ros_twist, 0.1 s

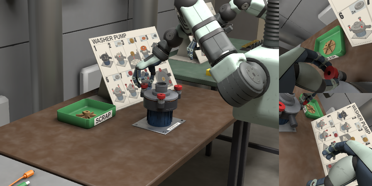R 406 -264 203, -3 2 -100, 87 49 -2, 60, tips 13 3 105, 20 76 106, 5 76 105, -9 34 55. L 500 9 138, -1 -1 -100, -82 -57 1, 25, tips 12 -21 105, 20 -58 105, 5 -58 106, -9 -34 55. Base. Camera -330 1405 643, 49 -81 -32, -85 -53 3

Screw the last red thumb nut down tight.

right_twist: {linear: {x: 0.000, y: 0.000, z: 0.000}, angular: {x: 0.00, y: 0.00, z: 0.00}}
right_gripper: {position: 0.060}
right_thumb: {thumb_x: 0.000, thumb_y: 0.000, thumb_z: 0.000}
right_index: {index_x: 0.000, index_y: 0.000, index_z: 0.000}
right_middle: {middle_x: 0.000, middle_y: 0.000, middle_z: 0.000}
right_ring: {ring_x: 0.000, ring_y: 0.000, ring_z: 0.000}
left_twist: {linear: {x: -0.005, y: 0.001, z: 0.001}, angular: {x: -0.02, y: -0.02, z: -0.34}}
left_gripper: {position: 0.010}
left_thumb: {thumb_x: 0.002, thumb_y: -0.058, thumb_z: -0.018}
left_index: {index_x: 0.001, index_y: 0.027, index_z: -0.009}
left_middle: {middle_x: 0.001, middle_y: 0.016, middle_z: -0.010}
left_ring: {ring_x: 0.000, ring_y: 0.000, ring_z: 0.000}
cmd_vel: {linear: {x: 0.000, y: 0.000}, angular: {z: 0.00}}
